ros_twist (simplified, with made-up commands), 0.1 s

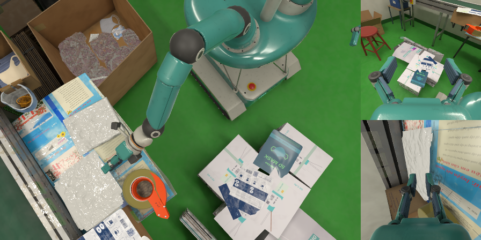R 197 -842 705, 0 -87 -50, 0 50 -87, 20. L 416 29 898, 59 -75 -29, -78 -62 3, 96. Camera 406 -679 1809, -17 12 -98, 60 80 -1

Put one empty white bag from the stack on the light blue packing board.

right_twist: {linear: {x: -0.001, y: 0.014, z: -0.064}, angular: {x: 0.00, y: 0.00, z: 0.00}}
right_gripper: {position: 0.020}
left_twist: {linear: {x: 0.000, y: 0.000, z: 0.000}, angular: {x: 0.00, y: 0.00, z: 0.00}}
left_gripper: {position: 0.096}
